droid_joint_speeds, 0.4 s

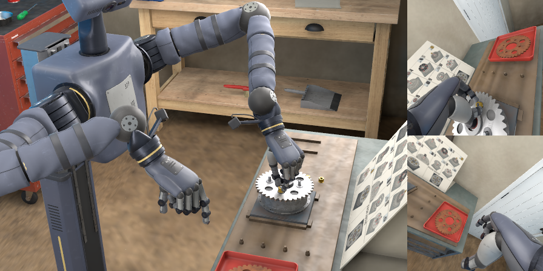R joints 119 81 -101 127 77 -76 48, 460 -323 1102, 0 0 -100, 100 0 0, 56, tips 15 -1 125, 15 95 126, 6 44 74, -10 40 65, -22 39 59. L joints 111 28 -123 106 68 -38 59, 551 39 971, 0 -1 -100, -83 55 -1, 3, tips 15 -34 124, 16 -59 125, 6 -45 64, -10 -42 58, -22 -41 52. Torso joints 698. Base. Camera 939 -1207 1826, -38 79 -48, 91 42 -4

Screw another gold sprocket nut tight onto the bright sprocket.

[0.00, 0.00, 0.00, -0.01, 0.01, 0.00, -0.01, 0.41, 0.000, 0.000, 0.000, 0.000, 0.000, 0.000, 0.000, 0.000, 0.000, 0.000, 0.000, 0.000, 0.000, 0.000, 0.000, -0.03, -0.25, 0.12, 0.07, -0.32, -0.89, 1.43, 0.91, 0.000, 0.015, 0.000, 0.000, -0.011, 0.000, 0.000, -0.002, 0.004, 0.000, 0.000, 0.003, 0.000, 0.000, 0.000, -0.003, 0.000, 0.000, 0.000]
